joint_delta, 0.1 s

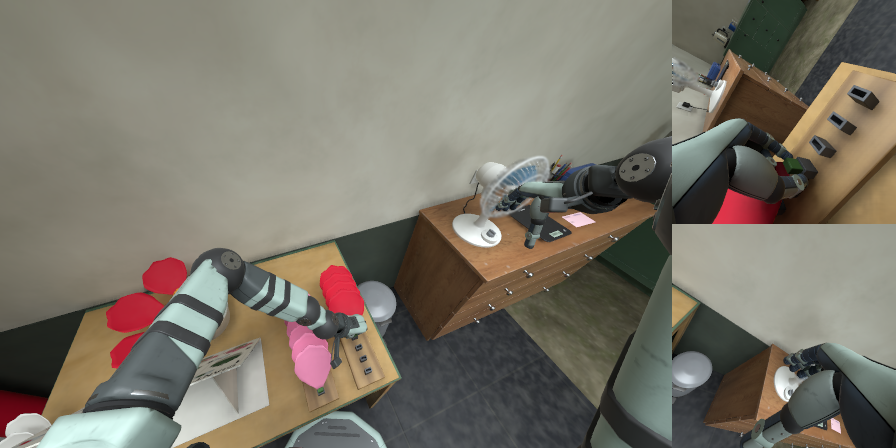R joints 161 -16 -55 114 -55 -20 -5, 454 -333 520, 0 0 -100, 100 0 0, 81, tips 13 -10 103, 18 89 104, 3 90 105, -11 90 102. L joints 83 8 43 96 6 25 -85, 397 -48 62, 8 5 -100, -37 93 1, 10, tips 13 -23 105, 13 -55 105, 6 -37 62, -8 -34 55. Torso joints 840. Base. Camera 136 2 825, 71 2 -71, 3 -100 0

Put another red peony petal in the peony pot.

L500501500501499500500494t500495500i501504500m499501499r500500500 B500500500
